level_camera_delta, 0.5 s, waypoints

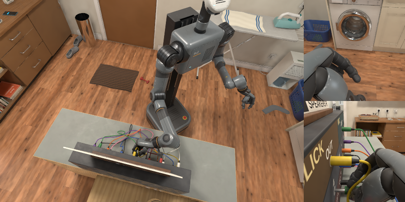R -42 962 232, -41 79 -45, -84 -13 53, 0, tips 16 42 122, 24 56 124, 6 44 69, -13 41 62. L 728 989 580, -1 82 -57, -97 -14 -19, 12, tips 17 -27 123, 25 -66 125, 6 -44 75, -13 -40 67. Base. Camera 1076, 4 85 52, 100 -5 0

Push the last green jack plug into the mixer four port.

R499498498500500500500t501496500i500500500m500500502r500500502 L499500499500500500500t500501500i500500500m500500499r500500500 B500500500
